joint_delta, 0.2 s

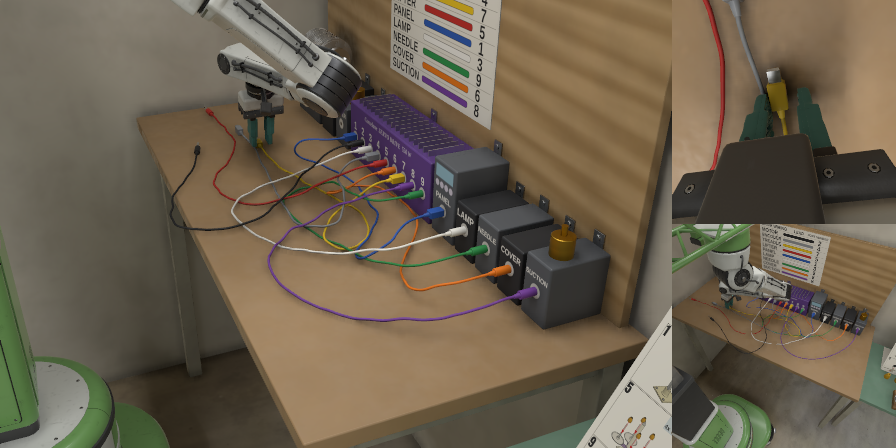R joints 21 51 -119 121 39 -80 19, 571 312 862, -1 19 -98, 100 2 0, 27. Torso joints 552. Base. Camera 121 -1336 1553, 32 82 -48, 93 -37 -2

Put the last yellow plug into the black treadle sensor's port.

R501499499490500508494500 B500500500
